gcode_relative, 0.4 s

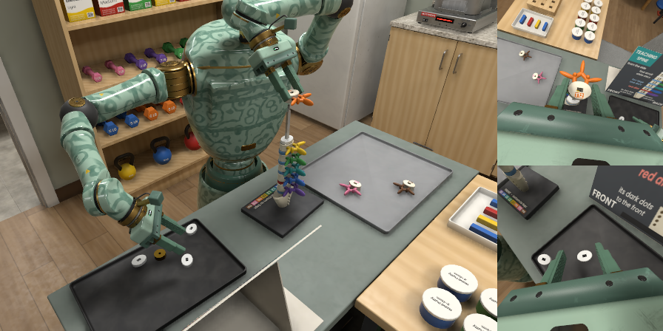R 583 -370 834, 20 65 -73, 96 -28 1, 55. L 512 -36 1128, 63 26 -73, 38 -92 0, 40. Base. Camera 1227 -463 1503, -75 32 -58, 40 91 -1

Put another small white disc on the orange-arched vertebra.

T2 G91 G1 X-2.9 Y-2.7 Z-10.5 A0.0 B0.0 C-0.3 S30.6
